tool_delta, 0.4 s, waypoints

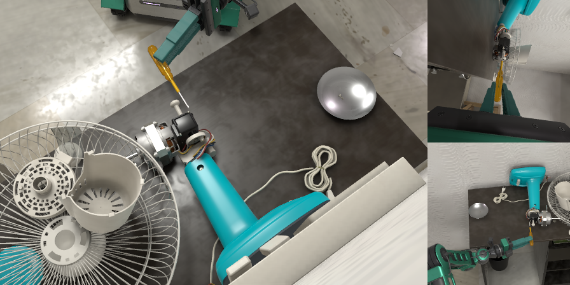R -107 850 495, -59 9 -80, -7 -100 -6, 17. Camera 901, 0 94 35, 100 0 0

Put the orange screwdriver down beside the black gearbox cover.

R501504486545501520483
